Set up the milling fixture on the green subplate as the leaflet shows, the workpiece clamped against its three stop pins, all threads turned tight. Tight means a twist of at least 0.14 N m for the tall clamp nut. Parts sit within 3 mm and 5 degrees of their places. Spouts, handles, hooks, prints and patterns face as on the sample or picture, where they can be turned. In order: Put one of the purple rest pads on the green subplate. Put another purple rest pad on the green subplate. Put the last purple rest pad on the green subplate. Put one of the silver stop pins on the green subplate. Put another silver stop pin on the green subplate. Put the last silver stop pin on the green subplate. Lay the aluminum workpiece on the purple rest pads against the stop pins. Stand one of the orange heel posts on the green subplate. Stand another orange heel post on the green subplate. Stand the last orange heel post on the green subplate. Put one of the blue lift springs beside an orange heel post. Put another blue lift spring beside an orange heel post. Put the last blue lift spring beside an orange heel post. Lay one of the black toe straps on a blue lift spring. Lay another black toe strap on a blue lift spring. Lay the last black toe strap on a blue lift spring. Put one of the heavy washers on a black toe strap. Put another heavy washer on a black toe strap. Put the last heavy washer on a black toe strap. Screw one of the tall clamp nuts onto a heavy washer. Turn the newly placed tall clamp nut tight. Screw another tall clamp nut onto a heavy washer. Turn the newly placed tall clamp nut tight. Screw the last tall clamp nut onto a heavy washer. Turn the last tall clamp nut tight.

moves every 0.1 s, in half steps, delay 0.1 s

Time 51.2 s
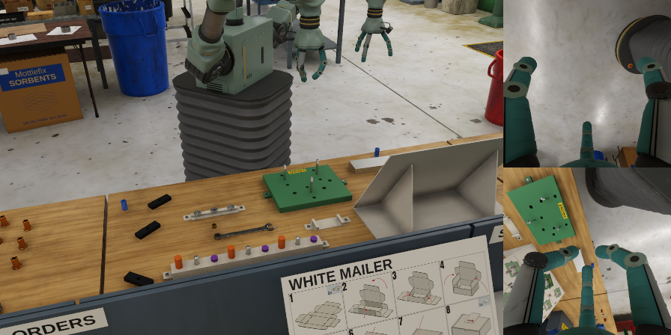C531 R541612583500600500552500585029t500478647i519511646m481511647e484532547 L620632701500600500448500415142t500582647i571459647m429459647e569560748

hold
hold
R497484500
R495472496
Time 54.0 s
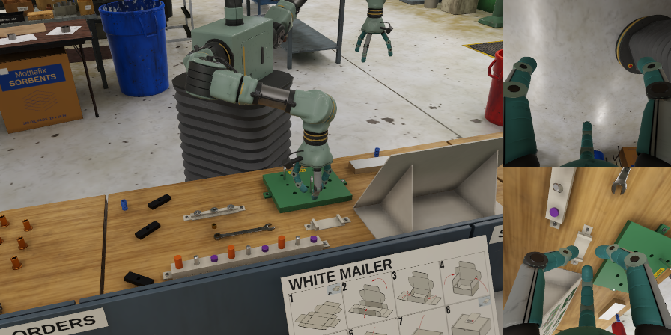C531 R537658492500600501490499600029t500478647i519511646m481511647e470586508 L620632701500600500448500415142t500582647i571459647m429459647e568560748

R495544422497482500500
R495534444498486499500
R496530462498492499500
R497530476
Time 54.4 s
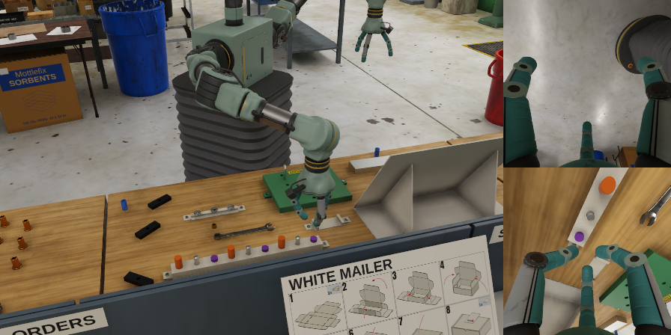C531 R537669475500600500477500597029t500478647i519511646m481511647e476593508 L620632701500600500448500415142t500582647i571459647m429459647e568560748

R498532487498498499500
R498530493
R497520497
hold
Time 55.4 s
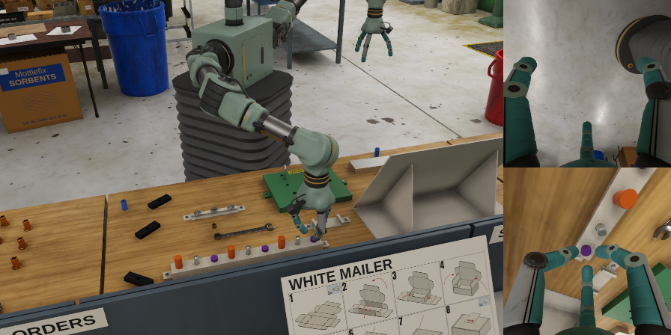C531 R537676472500600500475500597029t500478647i519511646m481511647e478598508 L620632701500600500448500415142t500582647i571459647m429459647e568560748

R499496502
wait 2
R500508503
R502516501
R502522501
R500518500
R499516502
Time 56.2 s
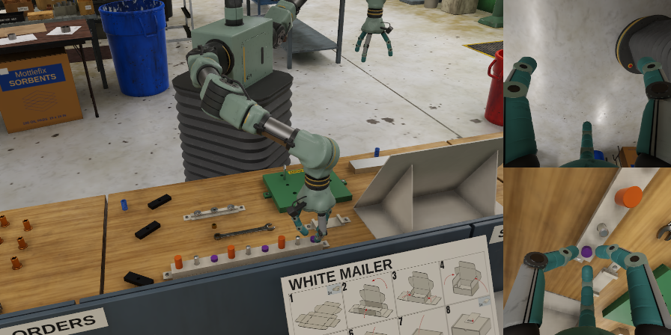C531 R537678472500600500475500597029t500478647i519511646m481511647e479599508 L620632701500600500448500415142t500582647i571459647m429459647e568560748

R499512502
R497508503
hold
hold
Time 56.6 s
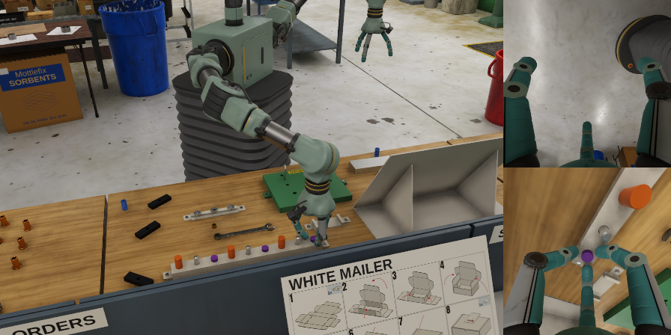C531 R537681472500600500475500597029t500478647i519511646m481511647e480601508 L620632701500600500448500415142t500582647i571459647m429459647e568560748

hold
R497498500t500505500i496498500m504497500
R496498499
Rt500505500i496498500m504497500
Rt500505500i496498500m504497500
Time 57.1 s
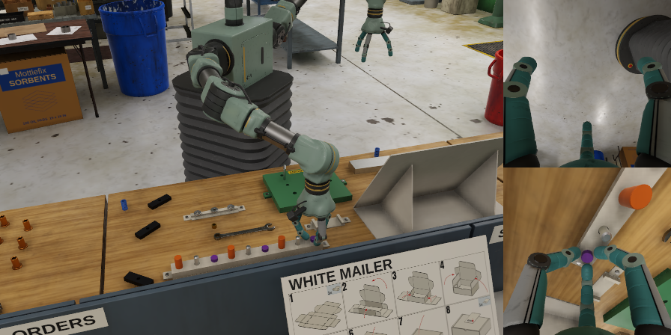C531 R537681472500600500475500597021t500482647i517509646m484509647e480601508 L620632701500600500448500415142t500582647i571459647m429459647e568560748

Rt500505500i496498500m504498500
Rt500502500i496498500m504498500
Ri499500500m501500500
Rt500504498i496497498m505497498
R497492503t500508496i492495495m509495495
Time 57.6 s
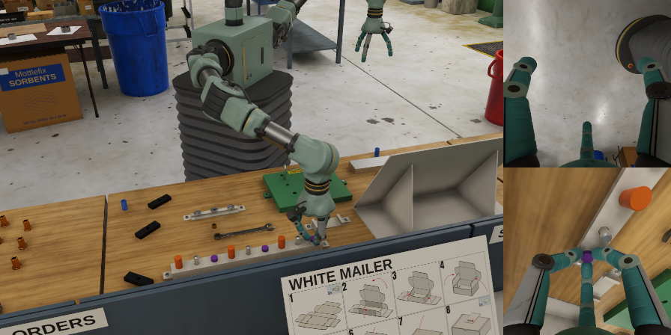C531 R537681471500600500475500597016t500484647i514508647m487507647e480601508 L620632701500600500448500415142t500582647i571459647m429459647e568560748

R499478502t500508496i490494494m510495494
R499460502t500509496i489494494m511494494
R499448504t500509496
R500446513
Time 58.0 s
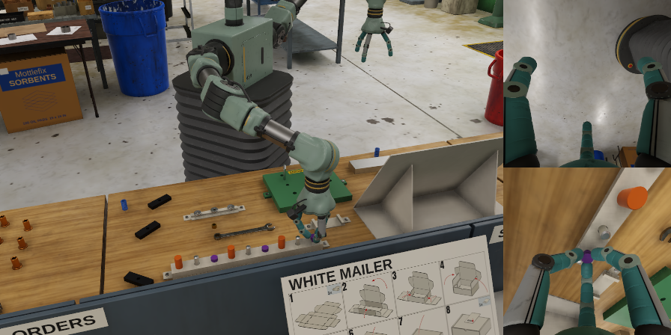C531 R537679471500600500475500597013t500485646i513507646m488507646e479599508 L620632701500600500448500415142t500582647i571459647m429459647e568560748

R501456524
R505466541
R508478559
R514482583
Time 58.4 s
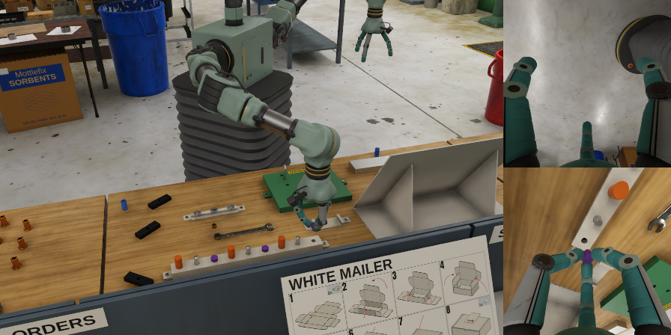C531 R537672474501600500475500597013t500486646i513508646m488507646e477595508 L620632701500600500448500415142t500582647i571459647m429459647e568560748

R517482604
R521480623
R523478633e506474505
R524478639e518476507
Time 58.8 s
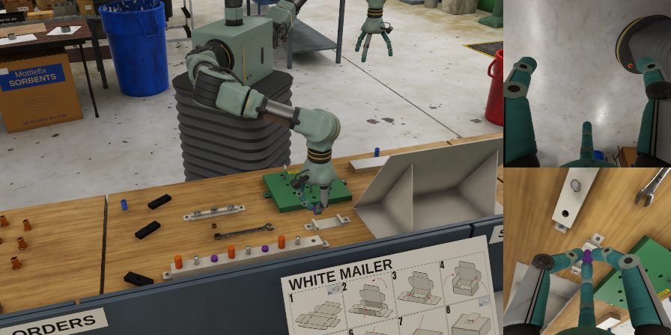C531 R540668490501600500475500597013t500486646i513508646m488507646e474591508 L620632701500600500448500415142t500582647i571459647m429459647e568560748

R525478637e528472511
R522480637502500501500e535480511
R524480636e544482514
R524480636e554484517
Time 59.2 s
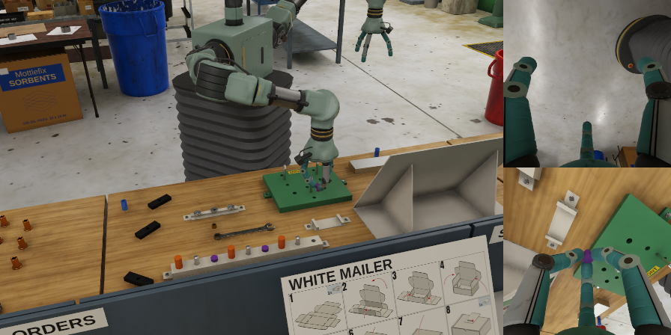C531 R545665513501600500475501597013t500486646i513508646m488507646e476586509 L620632701500600500448500415142t500582647i571459647m429459647e569560748

R522480632
R520482619
R515488600
R512504573
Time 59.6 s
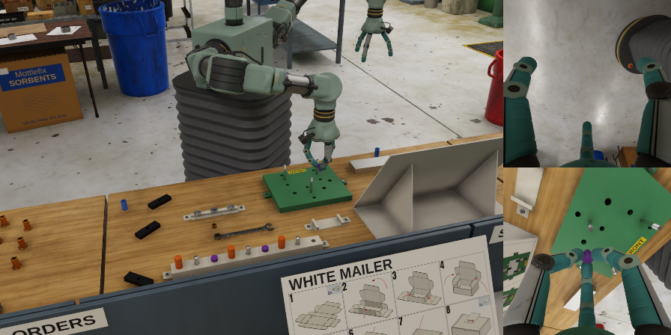C531 R549662536500600500475500597013t500486646i513508646m488507646e485583512 L620632701500600500448500415142t500582647i571459647m429459647e569560748

R507524551
R502546528
R500562513i490493494m511495494
R497568503
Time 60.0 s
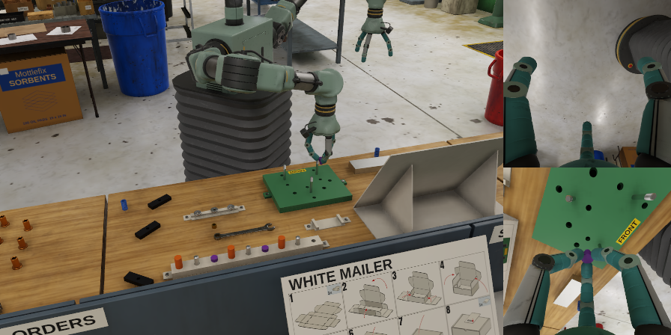C531 R551665546500600500475500597013t500486646i513508646m488507646e491585514 L620632701500600500448500415142t500582647i571459647m429459647e569560748

R497562500
R497544500
hold
hold
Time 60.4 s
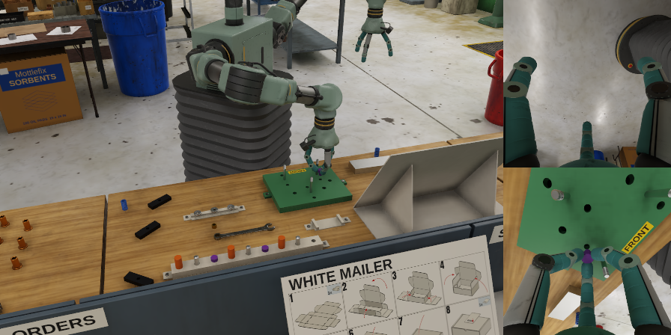C531 R551675547500600500475500597013t500486646i513507646m488507646e494592514 L620632701500600500448500415142t500582647i571459647m429459647e568560748

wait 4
R497498497
hold
R497498497
hold
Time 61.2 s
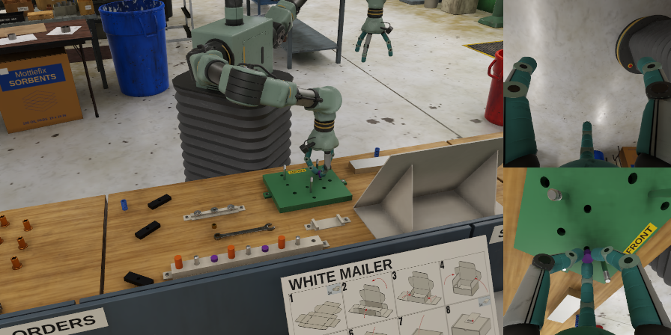C531 R551677547500600500475500597013t500486646i513507646m488507646e494593514 L620632701500600500448500415142t500582647i571459647m429459647e569560748

hold
R497504497
R495508496
R495512496
R497514497
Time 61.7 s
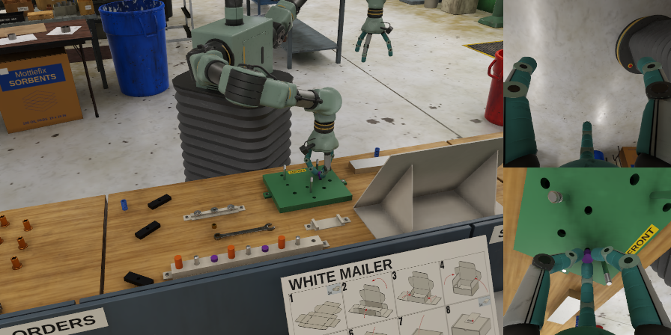C531 R551678546500600500475500597013t500486646i513507646m488507646e493593513 L620632701500600500448500415142t500582647i571459647m429459647e568560748

R497516500
R497516500
R497514500
hold
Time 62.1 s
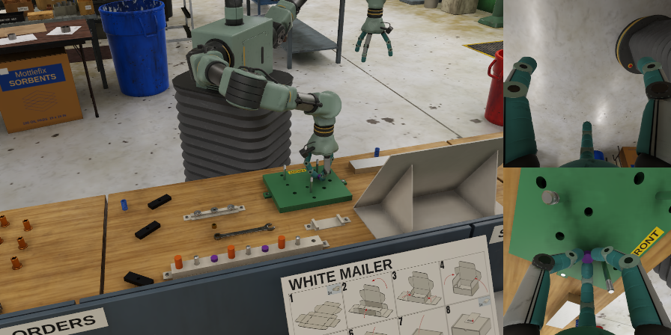C531 R551681546500600500475500597013t500486646i513507646m488507646e494595513 L620632701500600500448500415142t500582647i571459647m429459647e568560748

hold
Ri489493494m510493494
hold
hold
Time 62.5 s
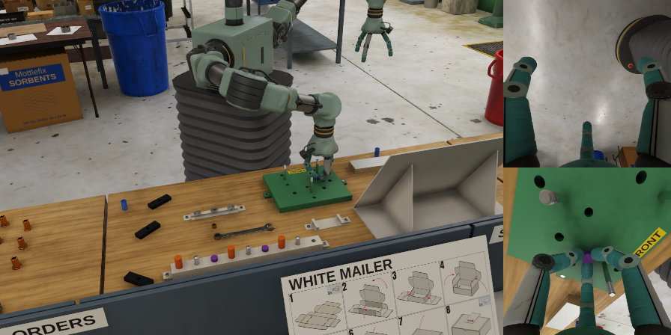C531 R551682546500600500475500597013t500486646i513507646m488507646e494595513 L620632701500600500448500415142t500582647i571459647m429459647e568560748

Rt500504498i494497497m505497497
Rt500501500i500499500m500501500
Rt500498500i501501500m499501500
Rt500497500i503501500m498501500
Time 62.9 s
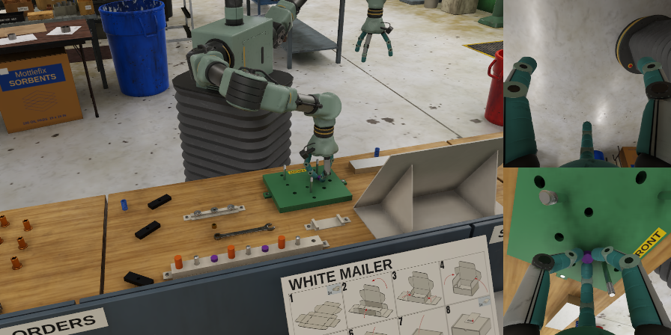C531 R551682546500600500475500597015t500485647i514508646m487508646e494595513 L620632701500600500448500415142t500582647i571459647m429459647e568560748

Rt500496500i503502500m497502500
Rt500494500i505503500m495503500
Ri504502500
hold
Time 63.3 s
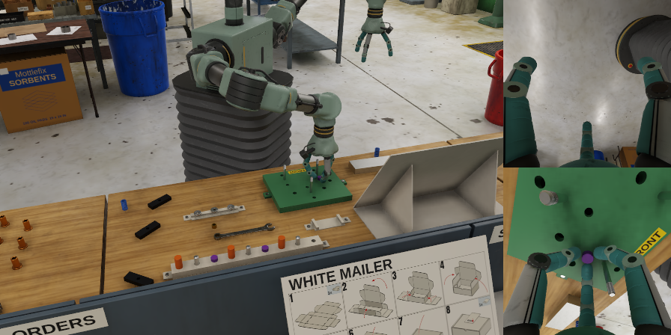C531 R551681546500600500475500597022t500481647i517510646m484509646e494595513 L620632701500600500448500415142t500582647i571459647m429459647e569560748

Rm498501500
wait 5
R497490500
R497476500
R497452500
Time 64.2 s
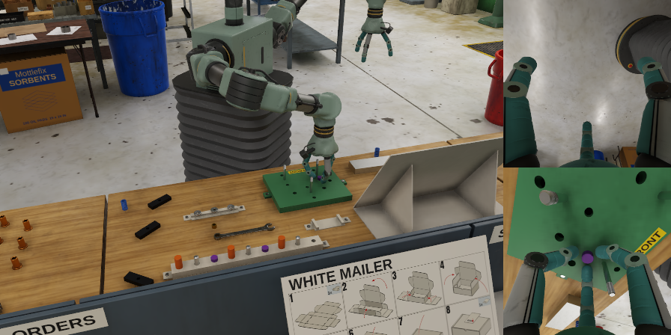C531 R551681546500600500475500597029t500478647i519511646m481511646e494595513 L620632701500600500448500415142t500582647i571459647m429459647e568560748

R497430500
R495420496
R492424491e486452504
R484440479
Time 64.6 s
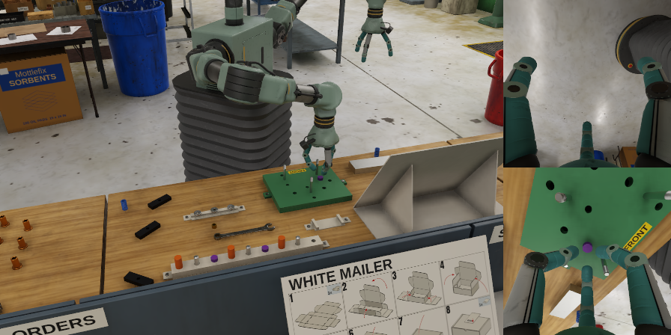C531 R551672546500600500475500597029t500478647i519511646m481511646e492590513 L620632701500600500448500415142t500582647i571459647m429459647e568560748

R476462464
R466480442
R455494423
R444500402
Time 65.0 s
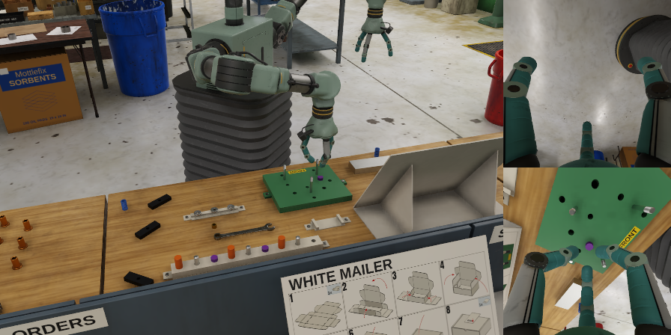C531 R549664542500600500475500597029t500478647i519511646m481511646e486585512 L620632701500600500448500415142t500582647i571459647m429459647e569560748

R436502390
R431502384
R429502379
R429502379
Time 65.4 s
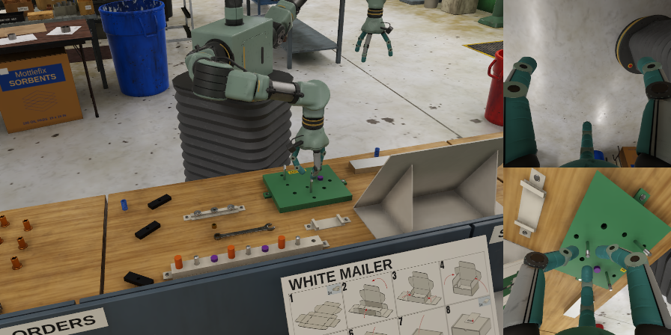C531 R538665524500600501475499597029t500478647i519511646m481511646e472586508 L620632701500600500448500415142t500582647i571459647m429459647e569560748

R429504379
R429504379
R429502379
R431502381
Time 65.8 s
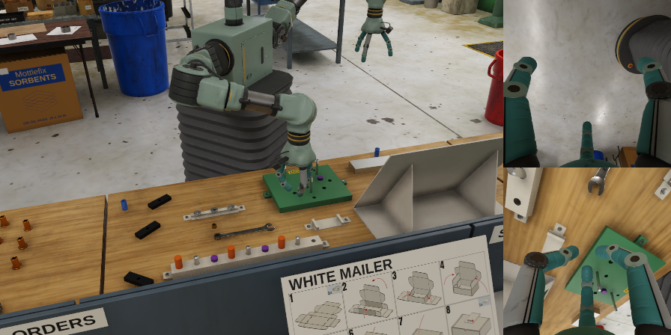C531 R527665503500600501475499597029t500478647i519511646m481511646e458589507 L620632701500600500448500415142t500582647i571459647m429459647e569560748

R431502381
R431502384
R434502386e483526499
R439504398
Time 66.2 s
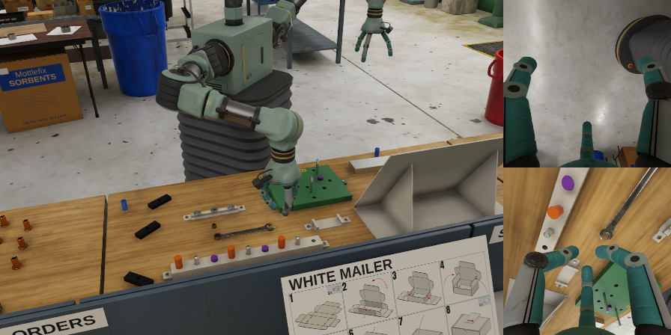C531 R516666483500600501475499597029t500478647i519511646m481511646e451592507 L620632701500600500448500415142t500582647i571459647m429459647e569560748

R449506415
R461514435
R472528455
R482538474
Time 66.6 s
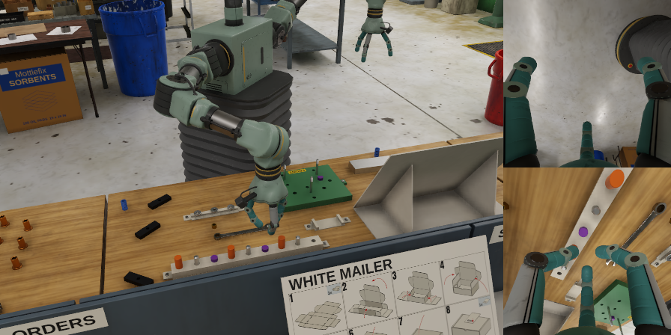C531 R507668467500600501475499597029t500478647i519511646m481511646e450595506 L620632701500600500448500415142t500582647i571459647m429459647e569560748

R492544488
R497534497
R499520502498500499500
hold
